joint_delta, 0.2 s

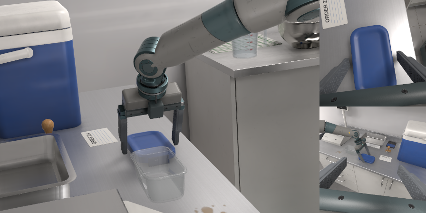R joints 93 19 -45 127 -102 77 49, 462 110 1358, 34 83 -44, 90 -42 -10, 128. L joints -53 108 28 81 -51 50 -58, 597 603 926, 30 -30 -90, -71 -71 0, 118. Torso joints 711. Camera -59 1632 1390, 49 -82 -29, -87 -49 -8

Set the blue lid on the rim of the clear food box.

L491502501501504490497500
